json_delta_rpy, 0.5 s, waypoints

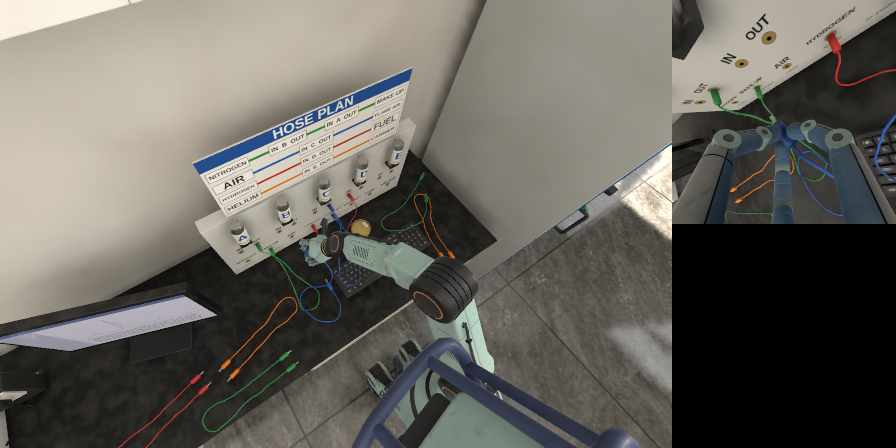R 574 153 191, 49 29 -82, -70 -43 -57, 10, tips 0 -12 144, 13 5 143, -12 5 143. Base. Camera 166 306 1216, 39 -26 -89, -54 -84 1

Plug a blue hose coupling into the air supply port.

{"arm": {"position": {"x": 52.5, "y": 3.5, "z": -74.4}, "rotation": {"roll": 2.8, "pitch": -6.4, "yaw": -21.1}, "grip": 0.00, "index": {"index_x": -15.9, "index_y": -1.9, "index_z": -8.6}, "middle": {"middle_x": 15.2, "middle_y": -2.7, "middle_z": -8.0}}}
